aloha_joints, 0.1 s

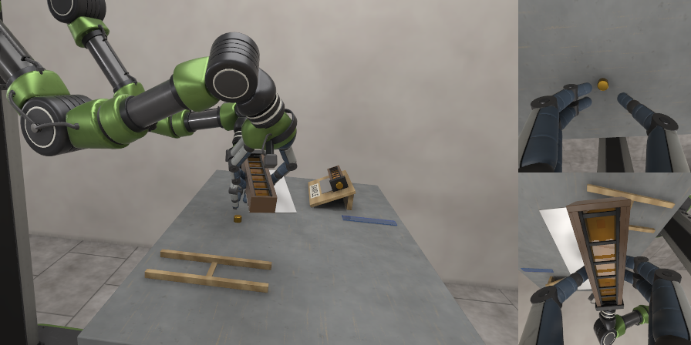R joints 15 40 76 -140 89 -10, 696 -251 210, -14 47 -87, -96 -26 1, 38, tips 0 -26 144, 12 29 146, -12 29 146. L joints -13 31 73 40 -98 102, 625 26 64, 0 0 -100, -16 -99 0, 36, tips 0 27 146, 12 -26 146, -12 -26 147. Torso joints 657. Base. Camera 753 -922 408, -8 96 -27, 99 10 7
[-0.222, 0.537, 1.273, 0.701, -1.711, 1.773, 0.28, 0.000, 0.027, 0.146, 0.012, -0.026, 0.146, -0.012, -0.026, 0.147, 0.261, 0.706, 1.332, -2.438, 1.550, -0.167, 0.30, 0.000, -0.026, 0.144, 0.012, 0.029, 0.146, -0.012, 0.029, 0.146, 0.657, 0.000, 0.000, 0.000]

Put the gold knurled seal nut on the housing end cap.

[-0.219, 0.523, 1.212, 0.696, -1.656, 1.722, 0.29, 0.000, 0.028, 0.146, 0.012, -0.026, 0.146, -0.012, -0.026, 0.147, 0.261, 0.707, 1.335, -2.437, 1.553, -0.165, 0.18, 0.000, 0.003, 0.132, 0.012, 0.005, 0.139, -0.012, 0.005, 0.139, 0.657, 0.000, 0.000, 0.000]
